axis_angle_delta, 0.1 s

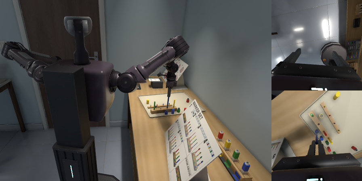R 449 -453 173, 0 0 -100, 99 -13 0, 9. L 405 382 93, 0 0 -100, 0 -100 0, 110. Base. Camera -693 -390 706, 90 15 -41, 17 -98 2

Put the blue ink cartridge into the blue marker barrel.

right position: -2.4 -5.0 0.6; rotation: 0.01 0.01 -1.00 4.5; gripper: 0.0
left position: 0.0 -0.1 0.1; rotation: 0.98 0.19 0.05 0.1
